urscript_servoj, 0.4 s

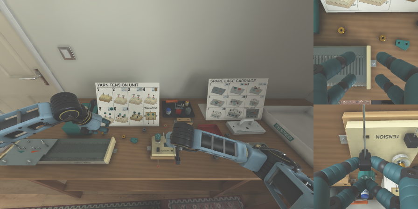R joints 51 34 -67 128 -143 103 167, 424 -81 111, 43 -1 -90, 1 100 0, 9, tips 18 -13 129, 19 12 131, -19 4 130, -19 -5 130. L joints 87 76 -84 129 -105 81 -36, 447 268 184, 34 0 -94, -1 -100 -1, 27, tips 18 22 131, 19 -22 131, -19 -22 131, -19 22 131. Torso joints 682. Base. Head 0 40. Camera 138 1 598, 76 0 -65, 0 -100 0
servoj([0.8866, 0.5994, -1.1736, 2.2305, -2.4974, 1.7952, 2.9071]) # right
rq_move(235) # right
set_thumb([0.018, -0.013, 0.129]) # right
set_index([0.019, 0.012, 0.131]) # right
set_middle([-0.019, 0.004, 0.130]) # right
set_ring([-0.019, -0.005, 0.130]) # right
servoj([1.5220, 1.3196, -1.4621, 2.2561, -1.8297, 1.4199, -0.6321]) # left
rq_move(192) # left
set_thumb([0.018, 0.022, 0.131]) # left
set_index([0.019, -0.022, 0.131]) # left
set_middle([-0.019, -0.022, 0.131]) # left
set_ring([-0.019, 0.022, 0.131]) # left
set_torso([0.682])
set_base([0.000, 0.000, 0.0000])
set_head([-0.0001, 0.6991])

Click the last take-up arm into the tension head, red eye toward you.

servoj([0.8553, 0.6065, -1.2032, 2.2328, -2.5358, 1.7674, 2.9194]) # right
rq_move(255) # right
set_thumb([0.019, 0.013, 0.115]) # right
set_index([0.019, -0.030, 0.098]) # right
set_middle([-0.019, -0.033, 0.097]) # right
set_ring([-0.019, 0.031, 0.098]) # right
rq_move(193) # left
set_base([0.000, 0.000, 0.0001])
